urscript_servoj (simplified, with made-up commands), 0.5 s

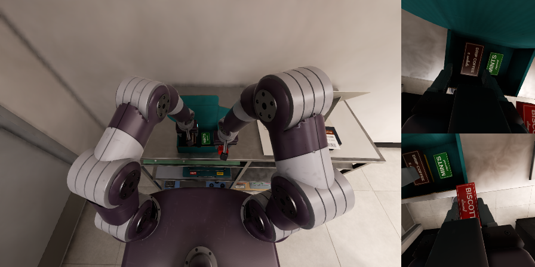R joints -19 5 35 118 -18 13 35, 362 -101 145, 18 -1 -98, 2 -100 1, 44. L joints -20 17 43 92 -20 15 41, 455 63 105, 25 0 -97, 3 -100 1, 71. Torso joints 823. Base. Head 0 57. Camera 12 -1 785, 54 0 -84, 0 -100 0
right: servoj([-0.3335, 0.0897, 0.6071, 2.0638, -0.3166, 0.2201, 0.6140])
right: rq_move(135)
left: servoj([-0.3553, 0.3019, 0.7585, 1.5971, -0.3466, 0.2578, 0.7090])
left: rq_move(62)
set_torso([0.823])
set_base([0.000, 0.000, 0.0000])
set_head([0.0004, 0.9938])

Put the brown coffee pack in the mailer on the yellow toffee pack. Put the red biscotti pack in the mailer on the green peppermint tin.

right: servoj([-0.4799, 0.0186, 1.1031, 1.4914, -0.8802, 0.2350, 1.2806])
right: rq_move(142)
left: servoj([-0.1573, 0.1164, 0.7804, 1.8901, -0.0723, -0.0471, 0.2479])
left: rq_move(87)
